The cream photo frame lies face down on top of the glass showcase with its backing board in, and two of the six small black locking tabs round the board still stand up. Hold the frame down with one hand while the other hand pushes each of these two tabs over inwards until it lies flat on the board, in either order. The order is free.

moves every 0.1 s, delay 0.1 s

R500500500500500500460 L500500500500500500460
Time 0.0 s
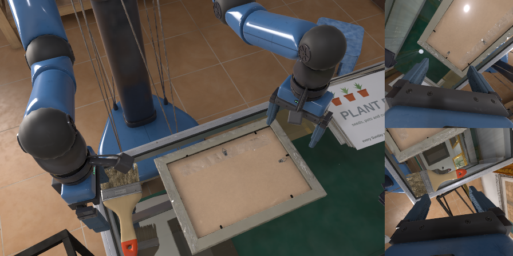C558 R453661309513599492519489402094e418633382 L553659352501600491420506559094e521630425

R504501506500501498460 L495501502497498501460
R511502516499504495460 L487503506493496502460
R518505527499506492500 L480506510491493504460
R524506535499508490460 L475508513490491505460
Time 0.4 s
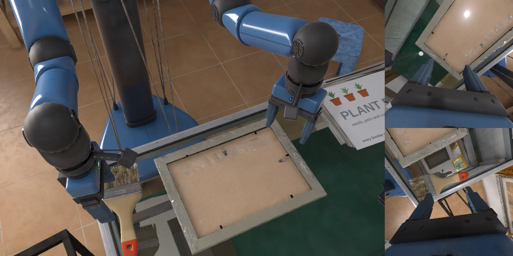C558 R456662313518598490515488402071e418636385 L549660353500599485417508555065e520634428

R527508539499509489460 L473511514489491506460
R528510540499509488460 L473513514488491506460
R528512539499509487465 L474514512488490506471
R528513538499510487500 L475515511488490506500
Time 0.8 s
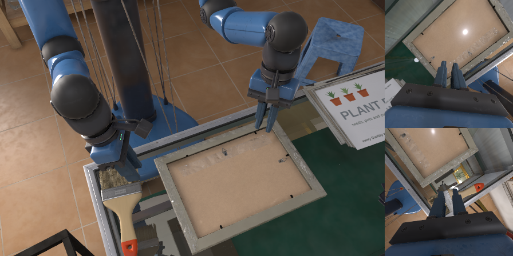C558 R468666330533593485499485401014e417648399 L537665359495594467409509541008e513647440

R527514536499510487500 L477515511488491506500
R526515536499510487500 L478516511488491505500
R524516534499510487500 L480517509488490505500
R522517530499510486500 L482518508488490506500
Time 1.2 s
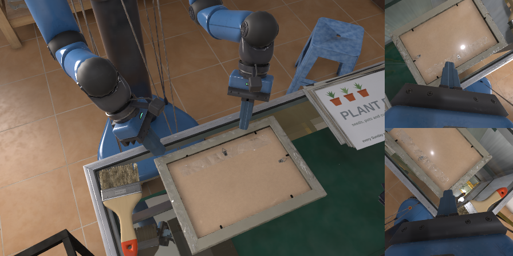C558 R480672346547585477480485403000e413658417 L527672363494586450404508525000e505658457

R519517525499510486500 L484518507487491506500
R516518521499510486500 L487517505488491505500
R512517515499509488500 L491515503489491505500
R508514509499508490500 L495513502491493504500
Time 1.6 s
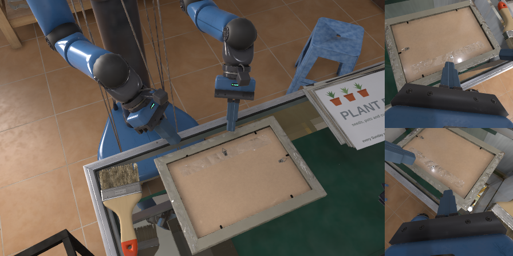C558 R487680357560574468463490408000e405663432 L521680366496575434401503510000e498663473

R505511505499505493500 L497512501494496503500
R502510503 L498511500497498501500
R501507501500500499500 L500507500
R500503500
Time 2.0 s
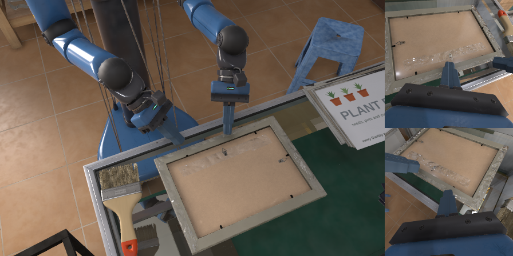C558 R489685359563568464457492410000e401664438 L519685366497569428400500504000e495664481

hold
hold
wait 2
R502500497 L498504498
R505501494 L497509496
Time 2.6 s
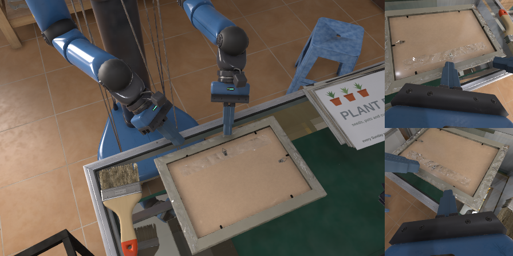C558 R489685359564568464457493410000e400664439 L519685366497569428400500504000e495664482

R506502493 L498510497
R506502492 L499509499
R506502492 L499513501
R506502492 L500517502
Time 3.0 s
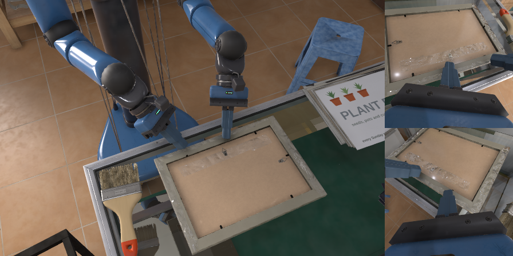C558 R492686356564568464457493410000e403664436 L519687365498568427400501504000e495664481

R505505493 L500518502
R505507492
R505506490
R505503489
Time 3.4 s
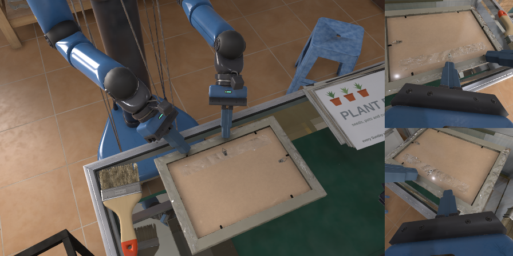C558 R493687354564568463457492410000e405663434 L518687365498567425400501504000e495664482

R505503490
R504503491
R504504491
R504504492
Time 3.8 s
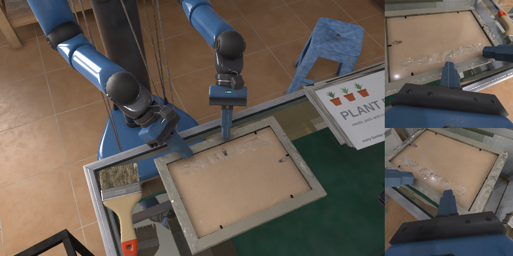C558 R495687351564568463457492410000e406662431 L518687365498566425400501504000e495664482

R504506493
R504508493
R503513493
R503517493
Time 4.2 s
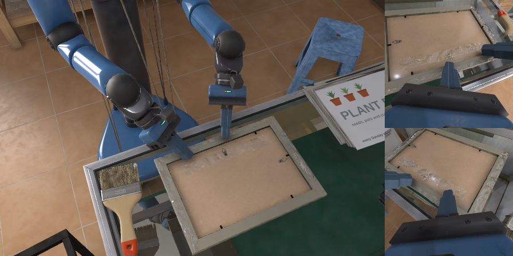C558 R495687350564568464457493410000e407662430 L518687366498567425400501504000e495664482

R503518493
hold
hold
R503509495
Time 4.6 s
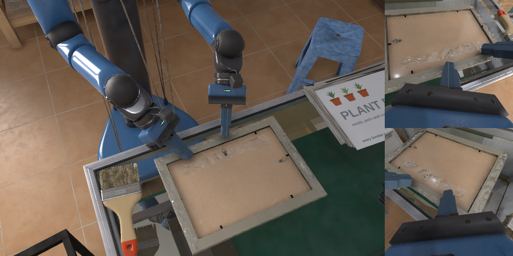C558 R495687350565566463457493410000e407662430 L518687366498567425400501504000e495664482

R502501497501501503500
R504499495
R506499492
R505500494
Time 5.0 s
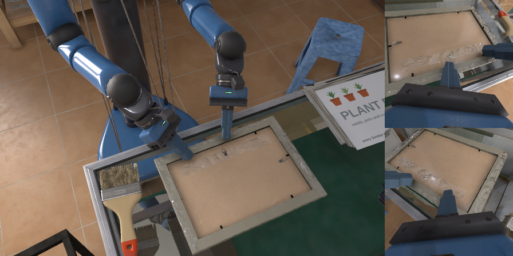C558 R495687349563568464456493410000e407662430 L519687365498566425400501504000e495665482

R503504496
R501511498
R501514498 L501518500
R500514499
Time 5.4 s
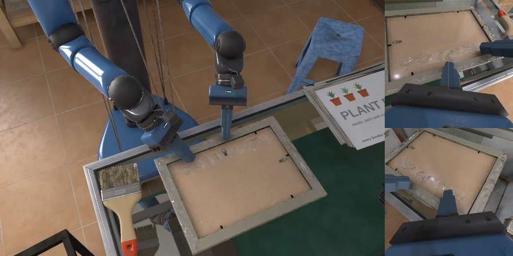C558 R496688348564567463456492410000e408662429 L518687365498567425400501504000e495664482

hold
hold
hold
R499505499
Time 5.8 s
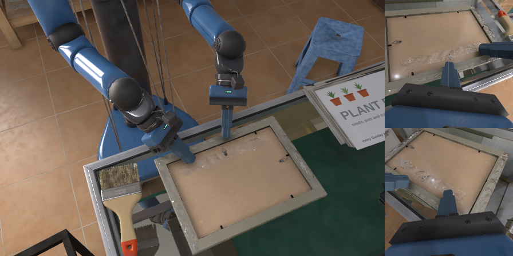C558 R496689348564567462456492411000e408662429 L519687365498567425400501504000e495664482

R498501500
R498501500
R498503500
R498507500
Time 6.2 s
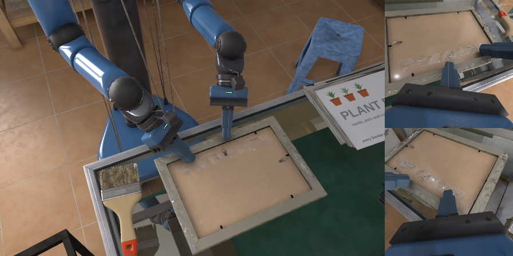C558 R496689348564568463456492410000e408662430 L519687365498566425400501504000e495664482

R498510500
R498511500
hold
hold
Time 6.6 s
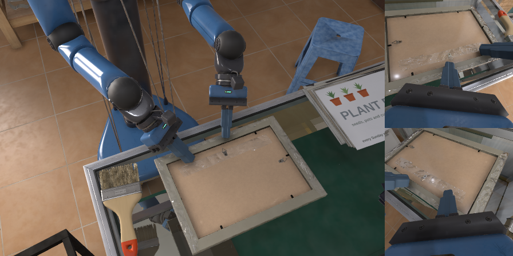C558 R496689348564566462456492411000e407662430 L518687365498567425400501504000e495664482

R499501499
R498491497502500502500
R495485485503502499500
R492484470504504497500
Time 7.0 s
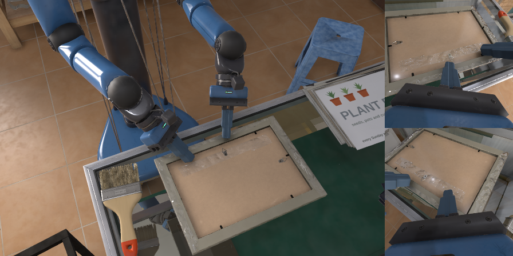C558 R495687348564568463456492411000e407662430 L519687365498566425400501504000e495665482

R489490458504505496500
R487495453504505496500
R488501456504505496500
R491505463504505496500
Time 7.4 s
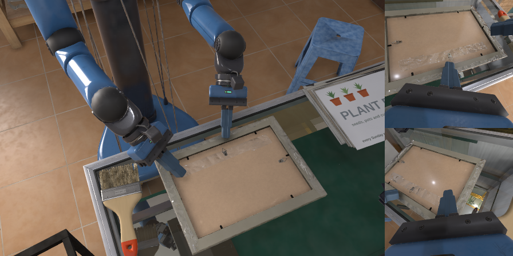C558 R490682333565566462450500414000e410659420 L519687365498567425400501504000e495664482

R496508474503504497500
R501510484502503498500
R505511493501502499500
R509509499
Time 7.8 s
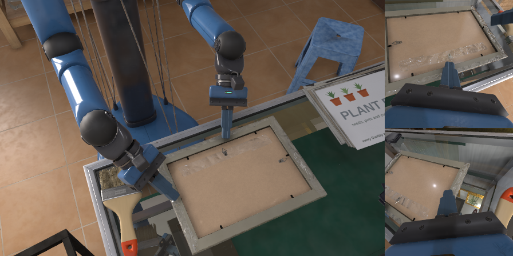C558 R488684321566564462445507417000e411656413 L519687365498567425400501504000e495664482

R511506502
R511503502
R510502502
R510502502
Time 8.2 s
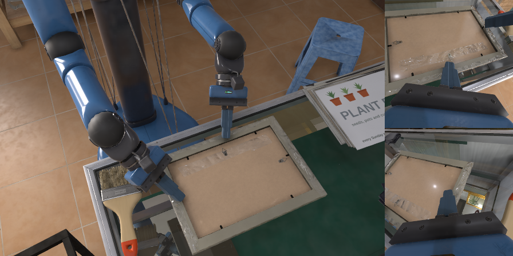C558 R491686322566564461444507417000e413656413 L519687365498567425400501504000e495664482

R508502501
R507502500
R505505499
R504507499
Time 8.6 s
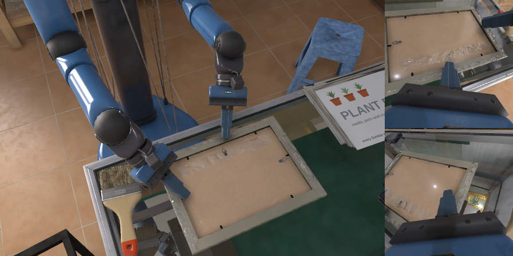C558 R494686324566564461444507417000e414656414 L518687365498567425400501504000e495664482

R503511498501500500500
R503515498
R501515498
hold
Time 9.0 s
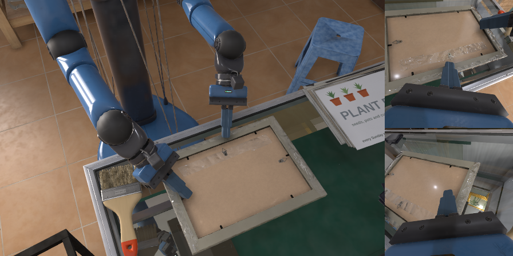C558 R495687324567563461445507417000e414656414 L519687366498567425400501504000e495664482

R498508497
R499507497501500501500 L499518500
R500505498
R501498498
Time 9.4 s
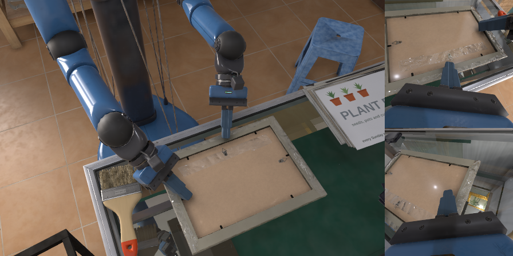C558 R495689324567563461444507417000e414656414 L518687365498567425400501504000e495664482

R501490498501500501540 L501517500
R500482498501500501540 L500508500
R497478499501500501540 L500497500504500501540
R491473500500500500540 L501483502503500501540
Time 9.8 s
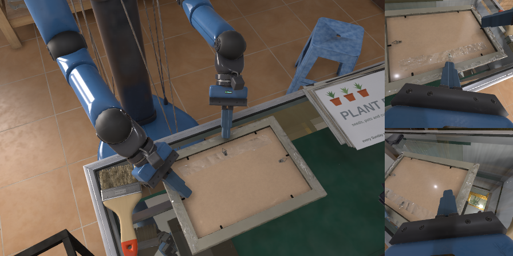C558 R494684324566564462445508417000e414656414 L519687365498568426400501504000e495665482

R484471502500500500540 L502469508501500500540
R480472504500500500540 L503464520501500500540
R479475506500500500540 L504465530500500500540
R481479505500500500537 L505470531500500500540
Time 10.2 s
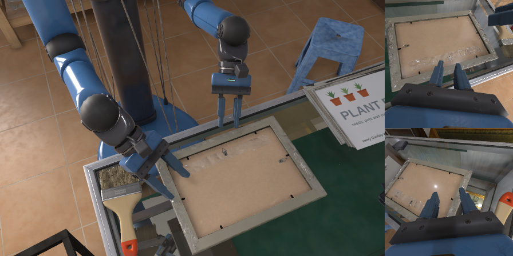C558 R489672324566564462444508417057e412657414 L520676369497570428400500504035e495664481

R485483503 L505476527500500500540
R489487501 L504481520500500500530
R492490501 L504486513
R496495501 L502493507
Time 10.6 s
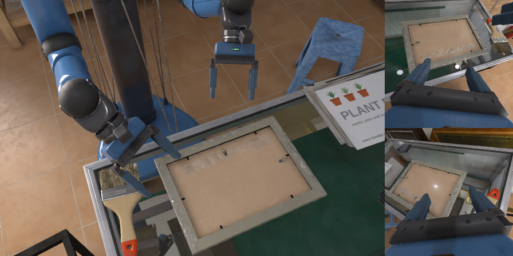C558 R481664326566564462444508417094e409657414 L521665381497569428400500503093e494665486

L500498502
R500500500
hold
hold
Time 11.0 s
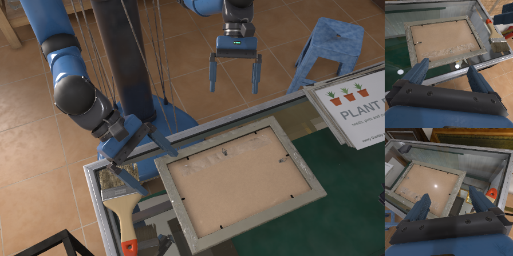C558 R480662326566565462444508417094e409657414 L522663383497569428400500503094e494665486

hold
hold
hold
hold
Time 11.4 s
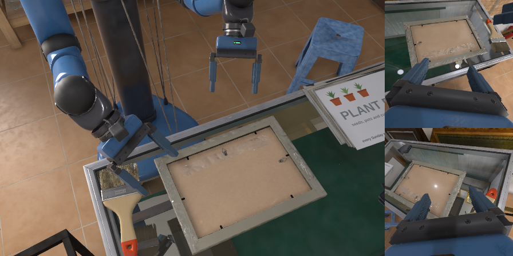C558 R480662326566565462444508417094e409657414 L522663383497569428400500503094e494665486

hold
hold
hold
hold
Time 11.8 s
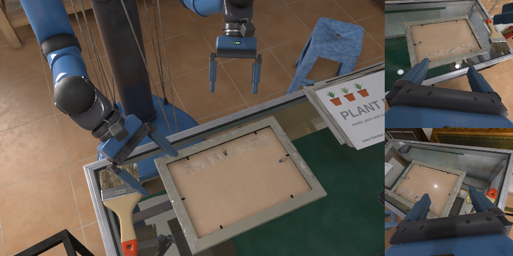C558 R480662326566564462444508417094e409657414 L522663383497569428400500503094e494665486

done
